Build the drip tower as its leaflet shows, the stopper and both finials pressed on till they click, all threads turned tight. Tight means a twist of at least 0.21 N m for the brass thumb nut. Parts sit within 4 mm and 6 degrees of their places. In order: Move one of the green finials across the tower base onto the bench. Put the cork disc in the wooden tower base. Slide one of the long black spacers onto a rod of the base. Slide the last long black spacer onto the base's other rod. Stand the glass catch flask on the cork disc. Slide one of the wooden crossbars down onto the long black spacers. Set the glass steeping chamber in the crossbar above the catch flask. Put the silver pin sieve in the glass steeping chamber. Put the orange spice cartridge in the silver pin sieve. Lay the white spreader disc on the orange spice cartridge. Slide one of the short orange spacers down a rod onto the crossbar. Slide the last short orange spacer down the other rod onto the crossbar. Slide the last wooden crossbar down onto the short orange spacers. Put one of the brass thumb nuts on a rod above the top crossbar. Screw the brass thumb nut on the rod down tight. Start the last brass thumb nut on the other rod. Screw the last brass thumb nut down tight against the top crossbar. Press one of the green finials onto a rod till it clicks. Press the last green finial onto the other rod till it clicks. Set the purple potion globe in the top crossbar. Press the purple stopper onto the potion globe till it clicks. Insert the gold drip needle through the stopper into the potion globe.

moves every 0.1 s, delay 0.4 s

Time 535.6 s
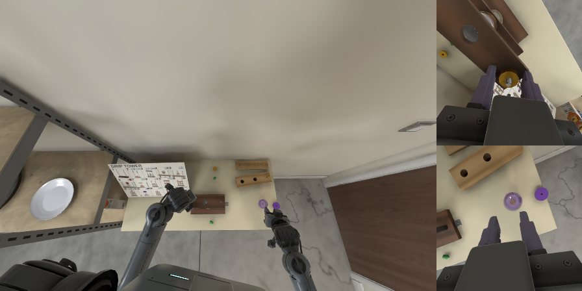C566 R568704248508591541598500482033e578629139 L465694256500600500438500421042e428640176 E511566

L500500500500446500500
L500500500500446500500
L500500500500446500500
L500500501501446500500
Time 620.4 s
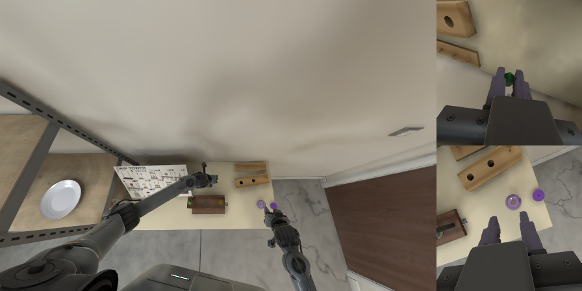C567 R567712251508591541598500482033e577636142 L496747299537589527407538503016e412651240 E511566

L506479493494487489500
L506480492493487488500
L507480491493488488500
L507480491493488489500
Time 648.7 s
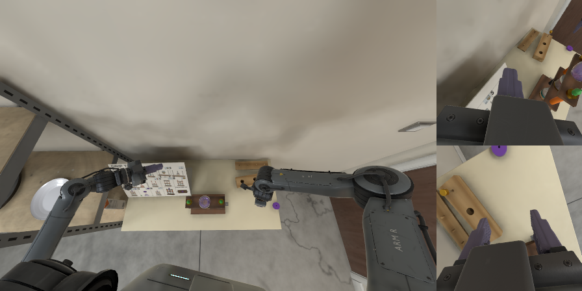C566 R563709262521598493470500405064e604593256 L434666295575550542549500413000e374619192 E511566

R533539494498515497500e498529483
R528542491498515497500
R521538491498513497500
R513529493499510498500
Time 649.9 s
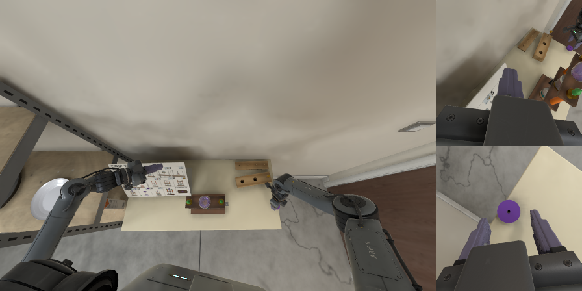C566 R593744256524594475428500430064e600614244 L434666295575550542549500413000e374619192 E511566

R504520495500499499500
R504516496
R503511497
R502505499
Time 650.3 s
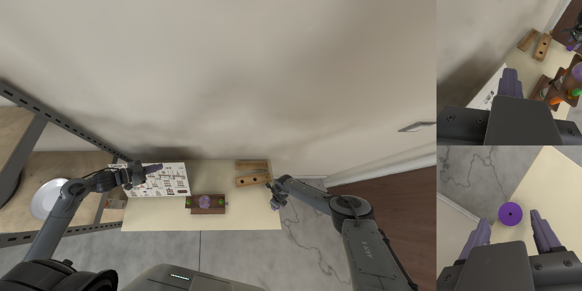C566 R595749255523594475428500430064e597619243 L434666295575550542549500413000e374619192 E511566

R501501500
hold
R500500499500500500460
R500500500500500500460
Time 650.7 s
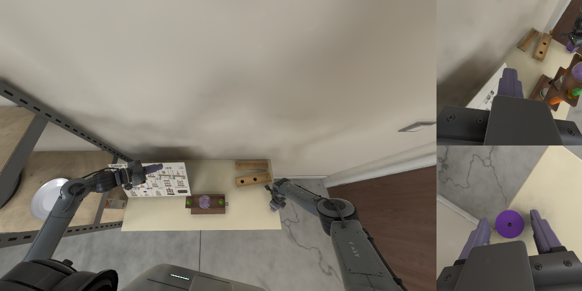C566 R596755254525594475429500430064e593622242 L434666295575550542549500413000e374619192 E511566

R500500500500500500460
hold
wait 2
R500500500500500500460
R500500500500500500460
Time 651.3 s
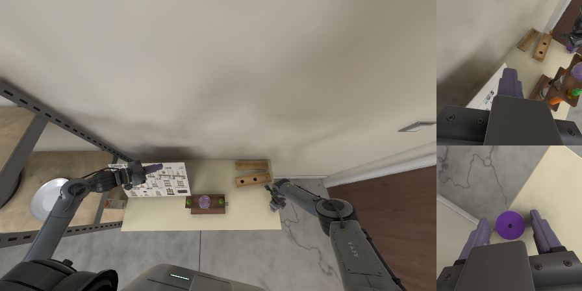C566 R596755254525594476429500430064e593622242 L434666295575550542549500413000e374619192 E511566

hold
hold
hold
hold
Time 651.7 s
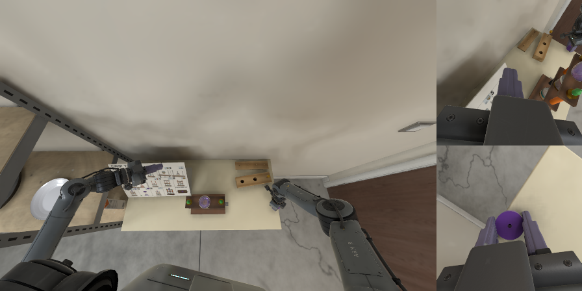C566 R596755254525594476429500430040e593622242 L434666295575550542549500413000e374619192 E511566

R500488500500502500500
R497475500500504500500
R491464502500508500500
R481458501500513501500
R472456501500516500500
R467457501499517500500
R462460502499517500500
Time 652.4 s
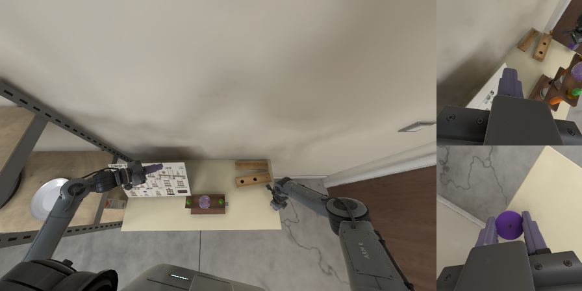C566 R595746254523594474424501435040e601616243 L434666295576550542549500413000e374619192 E511566

R460462502499516500500
R458463501499516500500
R457464501499517500500e496488513
R456465502499517501500e493484518
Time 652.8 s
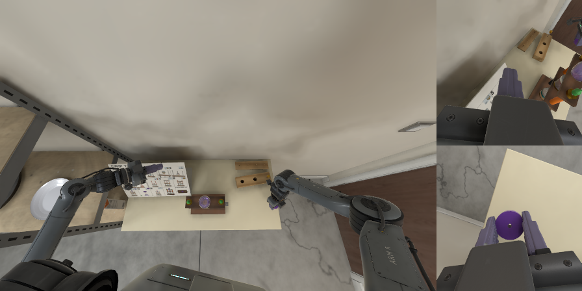C566 R583729254517594471412501452040e607609243 L434666295575550542549500413000e374619192 E511566

R455466502499517501500e491482520
R454467501499517500500e488481521
R454468500499516500500e486482520
R454469501500516500500e485481520
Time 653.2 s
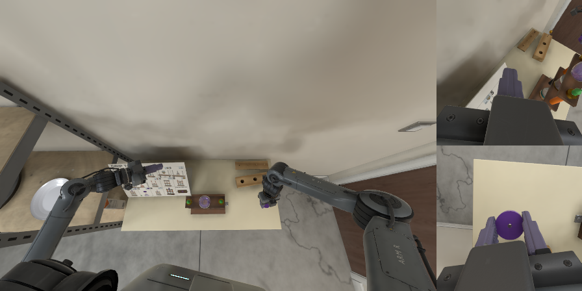C566 R562711255508594467402500478040e607602248 L434666295575550542549500413000e374619192 E511566

R454470501500517500500e485486517
R453470501499517500500e484492514
R452471501499516501500e481488516
R451472501500516501500e479489516
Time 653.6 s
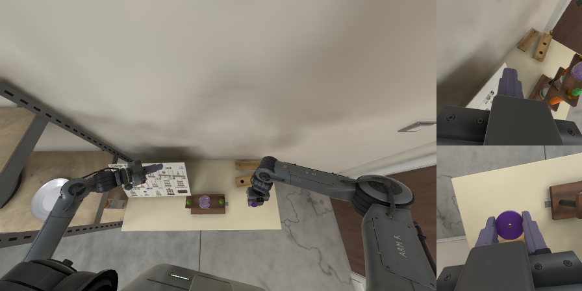C566 R542697255499594466400500503040e601594257 L434666295575550542549500413000e374619192 E511566

R452473500500517500500e478495513
R451475500500517500500
R450477501500516500500
R449479500499516500500
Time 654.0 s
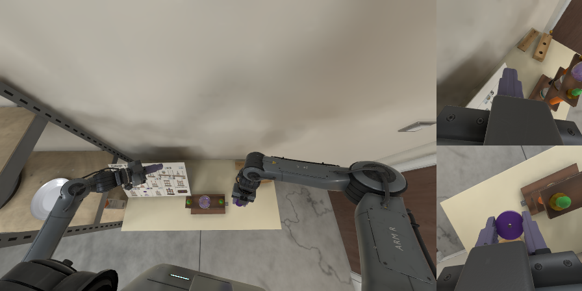C566 R521684256490594467404500528040e593589264 L434666295575550542549500413000e374619192 E511566

R449482500500516501500
R456490500500514501500
R466499500500510500500
R481506500500506500500
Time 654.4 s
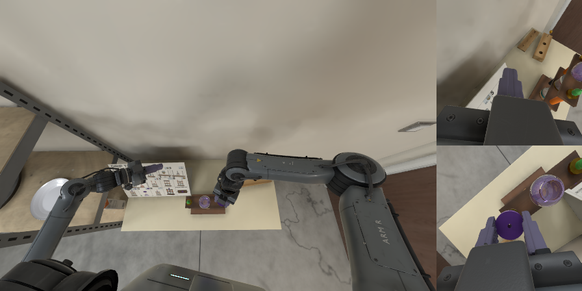C566 R499673256483594470414501551040e581589269 L434666295575550542549500413000e374619192 E511566

R493510500500503500500
R499508500500502500500
hold
hold
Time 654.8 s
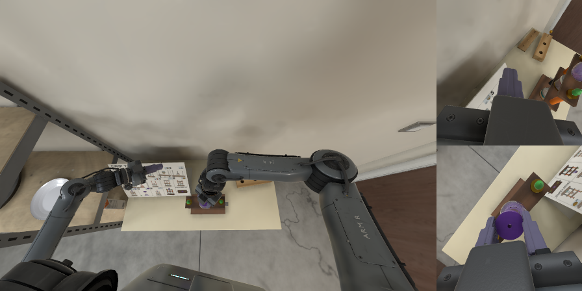C566 R485671256478594473423500563040e572592270 L434666295575550542549500413000e374619192 E511566

hold
R500505500
R500509499500499501500
R500509499
R500507500
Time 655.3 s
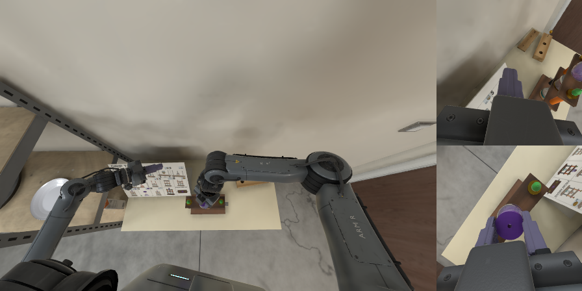C566 R484674255478594474424500566040e571594270 L434666295575550542549500413000e374619192 E511566

R500504500
hold
hold
R500502500
